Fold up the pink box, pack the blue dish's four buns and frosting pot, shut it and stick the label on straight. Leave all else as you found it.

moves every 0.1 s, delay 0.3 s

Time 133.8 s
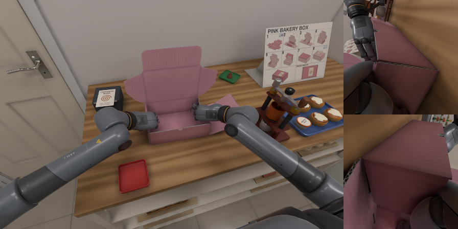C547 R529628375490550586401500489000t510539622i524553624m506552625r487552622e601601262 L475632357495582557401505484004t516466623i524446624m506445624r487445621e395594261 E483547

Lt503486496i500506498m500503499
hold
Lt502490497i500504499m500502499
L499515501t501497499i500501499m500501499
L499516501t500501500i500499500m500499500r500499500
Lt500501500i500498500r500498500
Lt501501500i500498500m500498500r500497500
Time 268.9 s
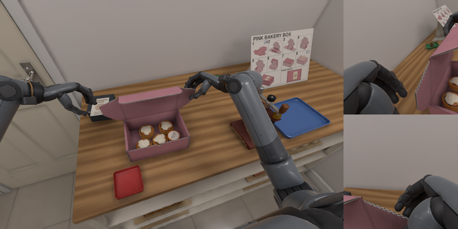C548 R517604377431573498480484597034t517521623i526571625m506571624r485571621e578613277 L425598352540591503461521410032t516478624i526429625m506429624r485429621e386594246 E483547

Rt500504500i500498500m500499500 L510501500498483491500
Rt500498501i500501501m500501501 L511505500499483491500
Ri500501500 L512509501500483491500t500501500
L513513501501483491500
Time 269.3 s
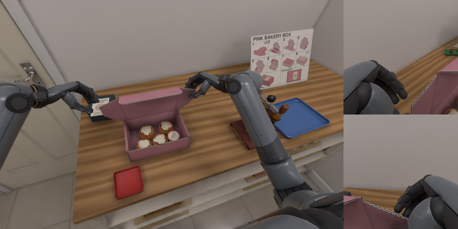C548 R517605377431573498480485597026t517526623i525568624m506569624r485570621e578613277 L429596352551585510490518402025t517473623i525433624m506430624r485430621e389599243 E483547

L513515502502483491500
L512515502502484491500
L508509501501490495500
hold
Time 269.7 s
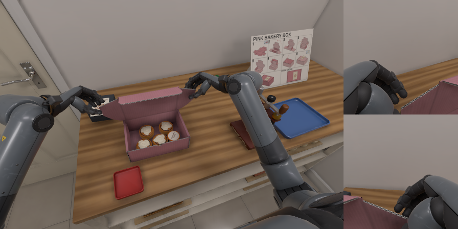C548 R517605377431573498480485597029t517524624i526569625m506570625r485570621e578613277 L434599353558578524518516403029t517476624i526431625m506430625r485430621e396607237 E483547

L499500500500500500500
hold
hold
hold
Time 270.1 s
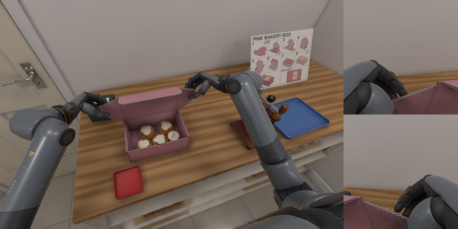C548 R517605377431573498480485597029t517524624i526570625m506570625r485570621e578613277 L438602354560573534534516407029t517476624i526431625m506430625r485430621e403613234 E483547

hold
hold
R500499499 L500500500
hold
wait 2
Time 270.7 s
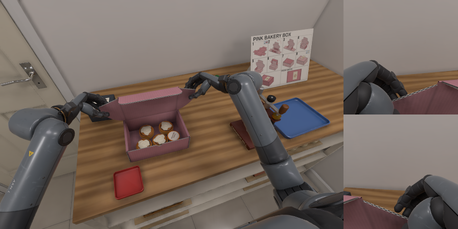C548 R517605377431573498480485597029t517524624i526570625m506570625r485570621e578613277 L438603354560572534534516407029t517476624i526431625m506430625r485430621e403613234 E483547

R501502498500501500500t500506500i499494500m500494500r501494500 Lt500495500i499506500m500506500r500504500
R501503496500502500500 L499500500
Ri499494500m500494500r501494500 Lt500495500i499506500m500506500r500505500
Rt500505500i499494500m500494500r501494500 Lt500496500i499506500m500506500r500505500
R500500500t500505500i499494500m500494500r501494500 Lt500496500i499506500m500506500r500504500
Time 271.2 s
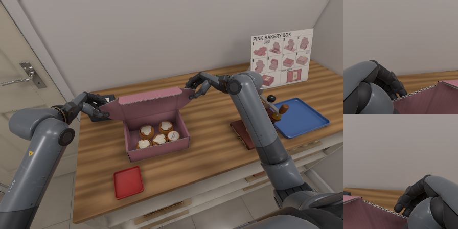C548 R518605377431573498481485597027t517525624i525568625m506569625r485569621e578613276 L438603354560572534534516407027t517475624i525432625m506432625r485431621e403613234 E483547

R500500500500501500500t500505500i499493500m500494500r501494500 L500500500500499500500t500496500i499506500m500506500r500505500
R500501497499507501500t500505499i499493499m500493499r501494499 L502500497500493499500t500496500i499507500m500506500r500505500
R500501494498513502500t500505499i499493499m500494499r501494499 L503501495500487498500t500496500i499507499m500501499r500505500
R500500492498516502500t500505500m500495500r500497500 L504501493499484497500t500496500r500505500
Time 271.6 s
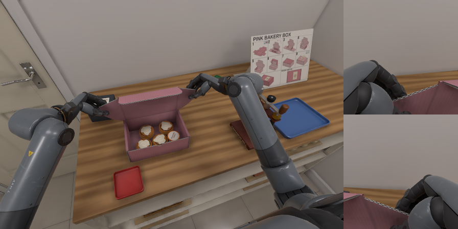C548 R518606376431573499482485597012t517532624i525560625m506560625r486560621e578614275 L438603354560572534534516407012t517469624i525440625m506440625r486437621e403613234 E483547

R500500492498517502500t500505498i500498499m500499499r500499500 L505500493499483497500t500495500i500502499r500505500
R499500492498517502500t502516494i499493497m500497498r500496498 L505501494499483498500t500499500r500501500
R498501493498517502500t504526488i499488494m500493495r501494497 L506501495499483498500t501489496i499506498m500503499r500503499
R497500493498517502500t504527487i499487493m500492495 L507501495499483497500t502479491i499513495m500507498r500505498
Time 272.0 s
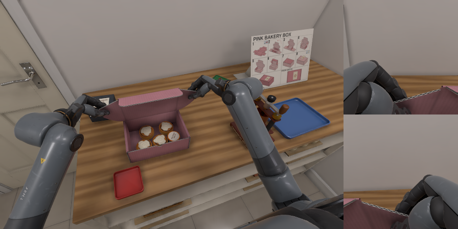C548 R518606375430572507495486599002t517535624i524553624m506554625r487556621e575617269 L438603353557571541546515412003t517465624i524447625m506444625r486443621e410617232 E483547

R496500492497517502500t505527488i499486494m500491496 L508501495499483497500t504473487i499517492m500509496r501506497
R495500491497517502500e483506489 L509501495499483498500r501507497e515504504
R494500492497517502500i499486493e492504493 L509501496498483498500t504474488i499517492r500506498e504501508
R493500492497516501500i499485493e496502497 L510501497498483497500m500507497r500505498e500499512
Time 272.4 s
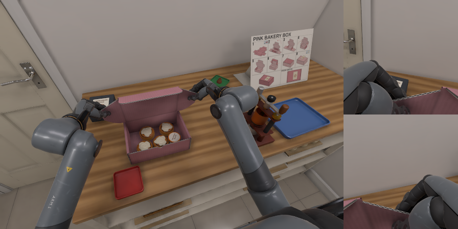C548 R518606372433570524524489597000t516538623i524551623m506554624r487556621e567621262 L440603351546570555569511429000t517462623i524448625m506444624r487443622e421621231 E483547

R492500493497516501500e496501501 L511500498498483497500e501497516
R491500493497517501500e496500505 L511500499498484498500i499518491e502496519
R492500493497516501500e497499508 L511500500498485498500e502495520
R494500496497509500500e498499507 L508500500498490498500e501496515
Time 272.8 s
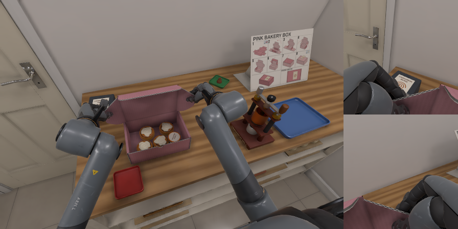C548 R516606369440570538547494588000t516539623i524552624m506553624r487555621e562623259 L442602349533570564586507449000t517461623i524448625m506445624r487444621e425622234 E483547

R497500499499503500500e499499504 Le501498507
hold
hold
R497501495501493499500t503520492i499487494m500494497r500498499 L505501496501507502500t503480492i499514494m500505498r500502499
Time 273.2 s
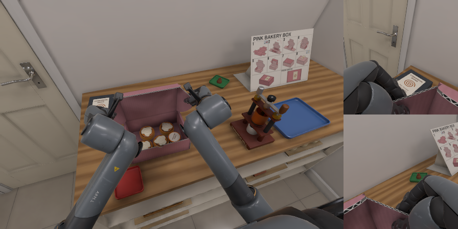C548 R514605367448571547565497576000t517539623i524552624m506553624r487553620e561623260 L445602348521571567594504467000t517461623i524448625m506446623r487445620e425620240 E483547

R496502490503486498500t501507498i500496498m500498499r500499500 L510502492502513504500t501493498i500505498m500502499r500501500
R495502487504483497500t500499500i500501500m500501500r500501500 L513502491502515505500t500501500i500500499m500499500r500499500
R493501487504483495500t500499500m500502500r500503501 L513501493501516506500t499501500i500500499m500498500r500497501
R492501489504483495500t499499499i500500499m500503500r500504500 L512501495501517507500t499501499i500500499m500496500r500496500
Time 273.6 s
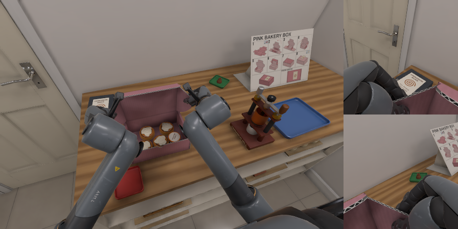C548 R514606366447571547563496577000t517539623i524553624m506553624r487553620e562623259 L446602347522571567594504465000t517461623i524448625m506446623r487446620e424620239 E483547

R492502491505483495500t499499499i500499499m500503500r500504500 L511502497501517507500t499501499i500501499m500496500r500496500
R492502492505483495500t499496499i500503499m500507500r499506500 L511502497501517506500t499504499i500497499m500494500r499494500e479494493
R493503492505483495500t498489500i501507498m500512500r499509500 L510502498501517506500t499510499i501491498m500489501r499491501e478492494
R492502494505483495500t497483499i501512497m500512500r499514501 L510501499501518507500t498517499i501487497m500486501r499489501
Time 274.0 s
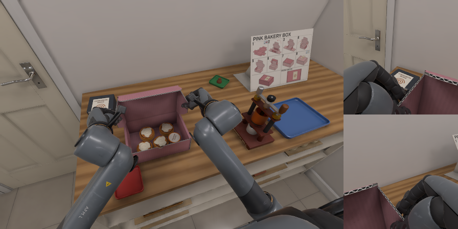C548 R512606361442572538543488589005t518535623i525559626m506554624r487555620e571621255 L450603344530572563583513446005t518464623i524442625m506445623r487444620e418620233 E483547

R493502495504483495500t497484499i501509497m500512500r499513501 L508501499501517507500t497516499i501489497m500489501r499490501
R496501497503489497500t499491500m500508501 L504501499501511504500t498509500i501492499r499492500
Rt500501501 Lt500499501
Rt501505501i500499500 L501499500i500499501r500498500
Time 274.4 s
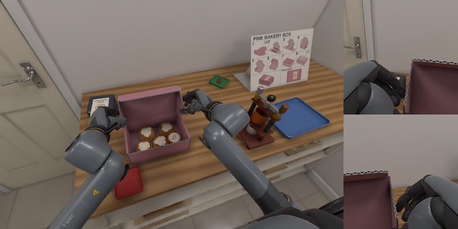C548 R510607358440574530521479595029t517523623i526572625m506566624r486565620e581617254 L454604342536574557567521429028t518476623i526429624m506433624r486434621e410617230 E483547

Ri500498501 Lt501496501i500502501
Ri500496501 Li500503501
Li500504501
Ri500496501 Lt500499500i500505500
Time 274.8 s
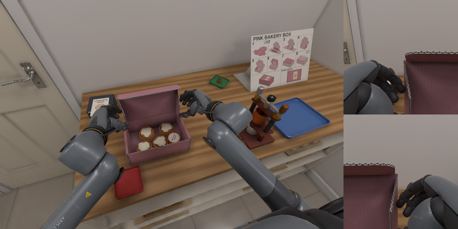C548 R509607358439575526512476596043t516516623i526578623m506573625r485573621e584615255 L455604342539575554560524424042t516483623i527421623m506427624r485427621e406616229 E483547

Ri500496501 L501501500i500505500
R499501500i500496501
Ri500497500 Li500504500
hold
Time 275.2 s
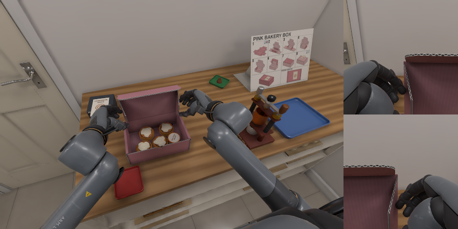C548 R509607358439575526512476596038t517520624i526576624m506573625r485573621e584615255 L455604342539575554560524424038t517480624i526424625m506427624r485426621e406616229 E483547

Li500503500
hold
Lm500499500
R505500504500495499500t500494500i501506500m500506500r499506500 L493500500500505501500t500506500i500495500m500493500r499494500
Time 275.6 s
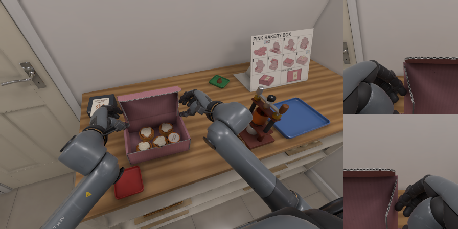C548 R509607358439575526511475596036t517520624i526572625m506573625r485573621e584615255 L455604342539575554560525424036t517480624i526427625m506427624r485426621e407616229 E483547

R515500509502488498500t500489500i501514500m500511500r499511500 L482499500500512503500t500512500i501488500m500488500r499488500
R521498512503484497500t500488500i502517500m500512500r499512500 L475499499501516503500t500512500i501485500m500488500r499488500
R523497513503483497500i501513499 L473498499502517503500i501487499m500493500e461471482
R523496513503483498500i500504500 L474497499502518503500i501494499
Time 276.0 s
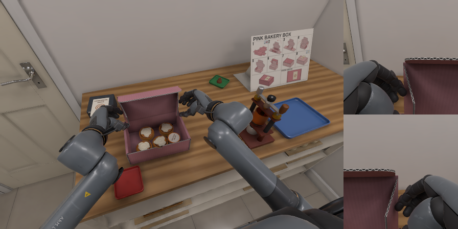C548 R510607358438575525509475597038t517519624i526573625m506575625r485575621e586614256 L454604342540575553558525422038t517481624i526426625m506425624r485425621e405615228 E483547

R521497512502484498500t500499500i500498500 L475496499501518504500i500501500
R514496515502484498500e526454524 L479496505501517503500
R505495519502483498500e514462532 L486495514500517502500
R496495523501483498500i500499500 L493494522499517502500
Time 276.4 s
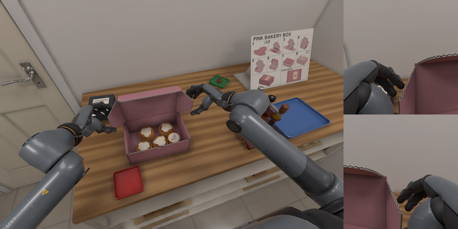C548 R519606363437576513484471594064t517507624i527589624m506586625r484586621e603598261 L444604342548576544535529411064t517492624i527410624m506414624r484414621e389603222 E483547

R488494525500483498500 L497493527499517502500i500501500
R481493516501485499500 L506494524500515501500
R475494502502488500500 L518495517501511501500
R474495490502492500500 L527495507502508500500
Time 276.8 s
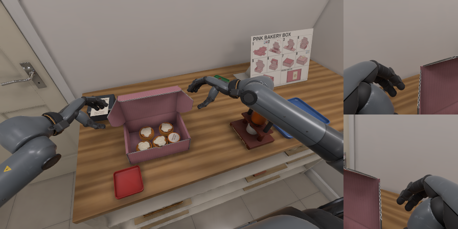C548 R522604370438578499460469586063t517507624i527587625m506586625r484586621e609583274 L437601347555578531510531405063t517493624i527413625m506414624r484413621e376585227 E483547

R475496484502495501500 L530495500502506500500
R477495482503496501500 L528495498502504501500
R479494483503497500500 L527495497503503502500
R486497485503498500500 L520498495503501502500
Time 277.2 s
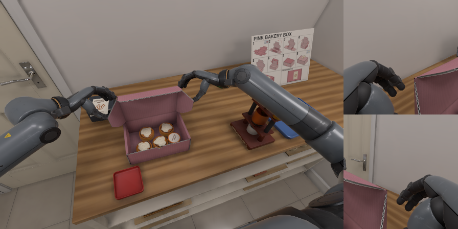C548 R514602373439579489445468578063t517507624i527586625m506587625r484587621e603584284 L443600353558579522493532405062t517493624i527414625m506414624r484413621e375578238 E483547

R495502488502500501500 L511503493502500501500t501499500
R501508489503500501500t502501500 L505508491503500500500
R502511490504499501500 L504511490504501501500t502498500
R502513490505498500500 L504513490505502503500
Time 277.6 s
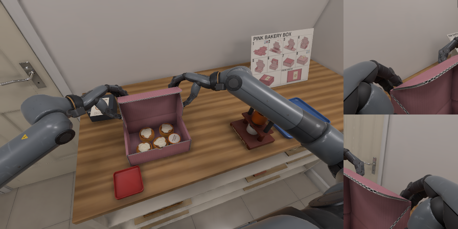C548 R504600366440579489441465573063t516507624i527586625m506587625r484587621e603585284 L455598352557579522487536407063t516494624i527414625m506414624r484413621e378582241 E483547

R501513491506498500500 L504513491505502503500
R501513491506498500500 L504513491504502503500
R501513489505498499500 L504514490504502504500
R502514488505499498500 L505514490504502504500
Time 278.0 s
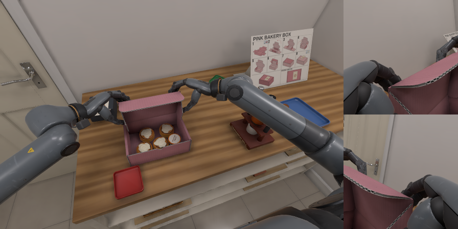C548 R505604362439579493440460570062t517507624i527586625m506587625r484587621e604587280 L456602349556579526484540410062t517493624i527414625m506414624r484413621e378586238 E483547

R501515488506499498500 L506514489504502505500
R501515487506498498500 L505514489503501506500
R502515487506498497500i500498500 L505515488503501506500
R503515486506499496500 L505515487503501506500
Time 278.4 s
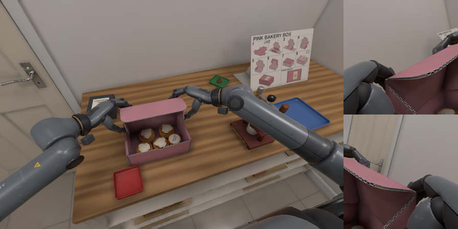C548 R505609358441580499438455565063t517507623i527587625m506587625r484587621e606589275 L458607344552580529480545413062t517492624i527414625m506414624r484413621e380590233 E483547

R504515485506500496500 L505514486504500507500
R503511488505500497500i500496500e505497489 L504510489503500506500
L502505495
Ri500495501
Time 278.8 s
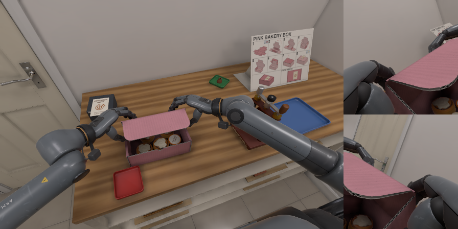C548 R506616352444583505435452559064t517507623i527588624m506587625r484587621e607590269 L460613339546583533474548416062t517492624i527413625m506414624r484413621e382594228 E483547

hold
R500501501500500499500t501500501r500501500
R504495504t500494501i500503501m500506500r499506500 L496492499500499500500t500499500i500502500
R509485510500499499500t500488500i501510500m500512500r499512500 L490480499500498500500
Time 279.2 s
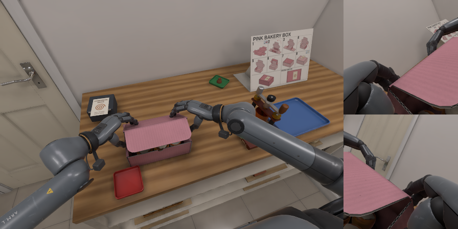C548 R507618350446584509434451556064t517507623i527588624m506587625r484587621e609589266 L460616337541584535471549417063t517493624i527413625m506414624r484413621e383597225 E483547

R511482518501496496500t501486499i501512500m500514500r499513500 L489469497499494502500
R509487525502491491500t500490498i501510499r499509500 L491464495498488504500
R506494527503487489500t500496499 L494463494498484505500e505505506
R504499526504485489500t499500500 L495463494498482506500e505505515
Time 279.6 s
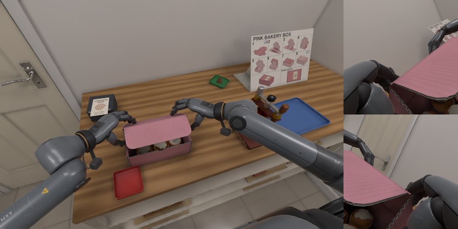C548 R508617351447584509433451556071t517502624i528590626m506590625r484590621e610587267 L459614336541584536472549417062t517493623i527414625m506414624r484413621e382594225 E483547

R502501522503487490500 L497468495498484505500i500499500
R500501515502491493500 L499477496499488504500i500499500e510511518
R500500511502493495500t500501500 L500482497500491503500e537537514
R501501510502494495500 L500484496499492503500e557551513
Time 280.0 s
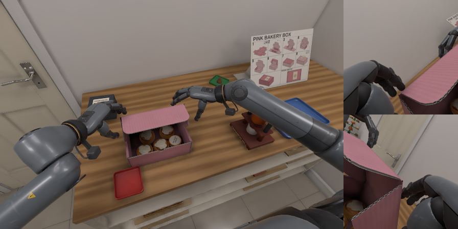C548 R513613362458591504418460541094t517491623i529602625m506602625r483602621e606583281 L454597334527587541488545411061t517492623i527415625m506414624r484413621e383595227 E483547

R501502511502494494500 L503485497498492503500t500501500e555539519
R499504516503490492500 L516482500498490503500e539517536
R496506521504487490500 L531482503498490503500
R490509522505486490500 L543489507499493502500
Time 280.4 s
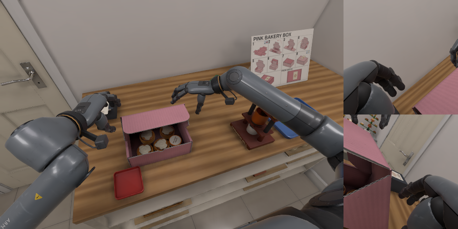C548 R513613367466594502411467530093t517492623i529602625m506602625r483602621e602582289 L454589333517589543499544410062t517492623i527414625m506414624r484413621e397608234 E483547

R484513520506485491500 L550498509
R473518515508485493500 L554502509
R463523510509486494500 L549502508
R457527505510486496500 L529501504
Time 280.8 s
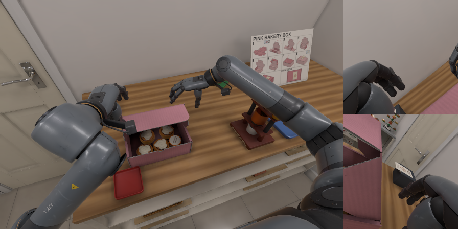C548 R512616374477597502404477514093t517492623i529602625m506602625r483602621e593581300 L462582333508590542509542410062t517493623i527414625m506414624r484413621e411611251 E483547

R456529499509488497500
R460528484505493498500 L499500500
R468523474
R483513480
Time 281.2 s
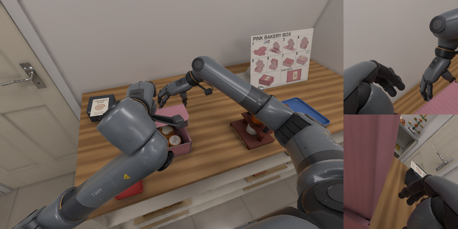C548 R500625380486599508401487490093t517492623i529602625m506602625r483602621e578584310 L483582336507590542510542410062t517493623i527414625m506414624r484413621e422609262 E483547

hold
R501500500
hold
hold
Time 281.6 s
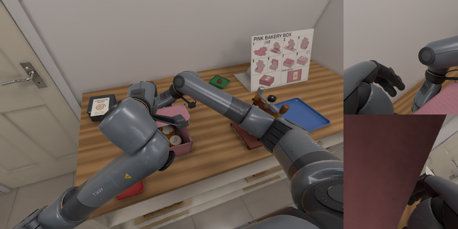C548 R484636374488598513403491480093t517492623i529602625m506602625r483602621e572589310 L484582336507590542510542410062t517493623i527414625m506414624r484413621e423610262 E483547

hold
L499499499
hold
hold
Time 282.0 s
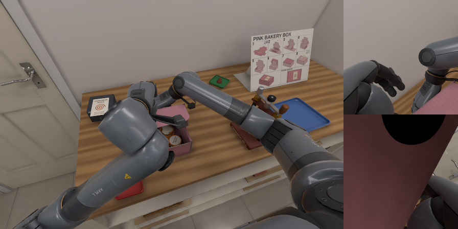C548 R484636373487598513403490480093t517492623i529602625m506602625r483602621e572589309 L484582336507590542510542410062t517493623i527414625m506414624r484413621e423610262 E483547

L500502500
R501500497 L500510501
R502500495 L499518502
R502500494 L500521500502500501500
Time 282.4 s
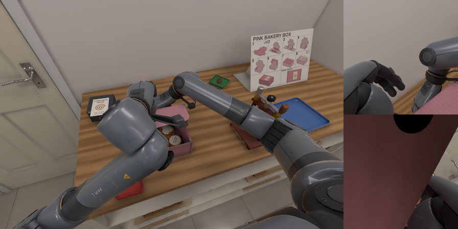C548 R484636374487598513402490480093t517492623i529602625m506602625r483602621e572589309 L484582336507590542510542410062t517493623i527414625m506414624r484413621e422610262 E483547

R501499494 L501521497504500501500e487505484
R501500495 L501521494506499500500e486505482
L501521493506499500500
R500500499 L501522495505500500500
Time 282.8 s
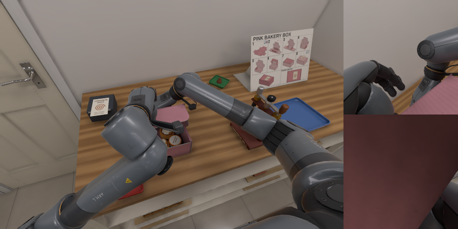C548 R485636372487598513402490480093t517492623i529602625m506602625r483602621e574589309 L484588336507590543510543410062t517493623i527414625m506414624r484413621e420611258 E483547

L501523497503500500500
Rt501500500 L500523501
L499522505498500500500
L498521509491501499500
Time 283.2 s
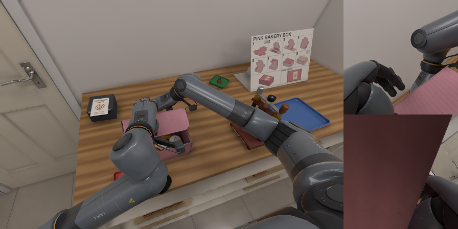C548 R485636371487598513402490480093t516492623i529602625m506602625r483602621e575589308 L484597334506586551510550414062t517493623i527414625m506414624r484413621e415614250 E483547

L497519512486501499500
Rt502499500 L498519511486501499500t499500500e504497510
L499521506489501499500e501498506
L500521500t499499500
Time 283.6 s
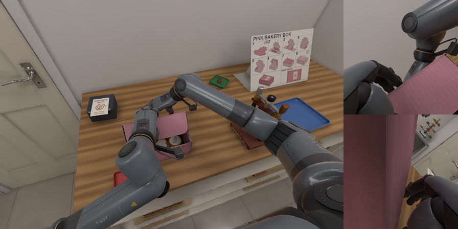C548 R485636371487598513402490480093t516492623i529602625m506602625r483602621e575589308 L484607336507588546510545412062t517493623i527414625m506414624r484413621e414615247 E483547

Rt501500499 L501520495
Rt501501499 L501520493501500500500t499497500
Rt501502500 L501519494501500500500t500495501
Rt501502501 L500513497i500503500r500505500
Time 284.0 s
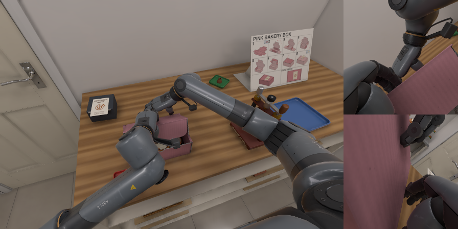C548 R485636371487598513402490480094t517491623i529602625m506602625r483602621e574589308 L484615338508595531509531405065t517495623i527413624m506413624r484413621e415614249 E483547

Rt501503501 Lt501490500i500504500m500503500
Lm500504500
Lr500501500
L499503500499500500500
